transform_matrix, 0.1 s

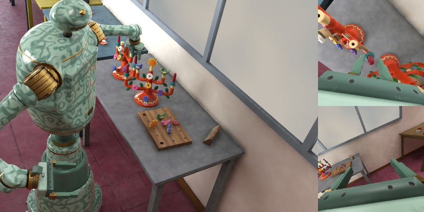R 289 -474 1143, 84 50 -21, 48 -87 -12, 110. L 174 644 1031, 9 26 -96, 95 -31 0, 39. Base. Camera 643 -1185 2112, -11 79 -61, 96 25 15
right matrix: 0.239 0.484 0.842 0.289 0.002 -0.867 0.498 -0.474 0.971 -0.118 -0.208 1.143; gripper: 0.110
left matrix: 0.297 0.951 0.086 0.174 0.914 -0.309 0.265 0.644 0.278 0.000 -0.960 1.031; gripper: 0.039
base: 0.000 0.000 0.000

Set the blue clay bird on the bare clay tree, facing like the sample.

right matrix: 0.239 0.484 0.842 0.289 0.001 -0.867 0.498 -0.475 0.971 -0.118 -0.208 1.143
left matrix: 0.259 0.964 0.062 0.177 0.928 -0.266 0.261 0.622 0.269 -0.010 -0.963 1.070
